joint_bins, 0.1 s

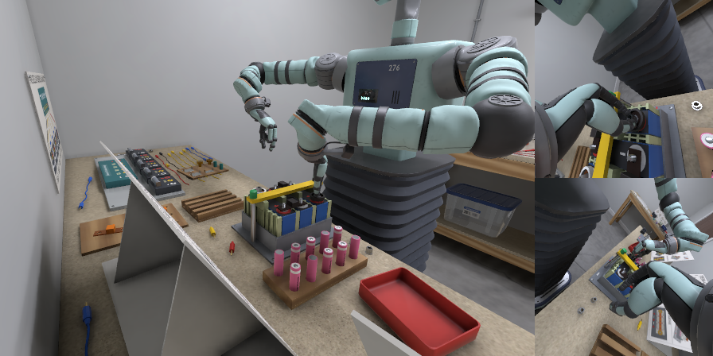R joints 55 79 -61 123 124 -61 -26, 350 -187 187, 0 0 -100, 0 100 0, 14, tips 12 21 104, 13 58 105, 5 37 63. L joints 63 37 -65 94 137 -99 -50, 363 53 128, 0 1 -100, 80 60 1, 2, tips 12 -29 104, 13 -49 105, 6 -37 60. Torso joints 351. Base. Camera 822 482 378, -54 -77 -34, -82 57 2

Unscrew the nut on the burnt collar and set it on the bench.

127 128 128 127 128 128 127 45 128 128 128 128 128 128 128 128 128 118 136 134 144 99 153 163 0 128 128 128 128 128 128 128 128 126 129 128 128 128
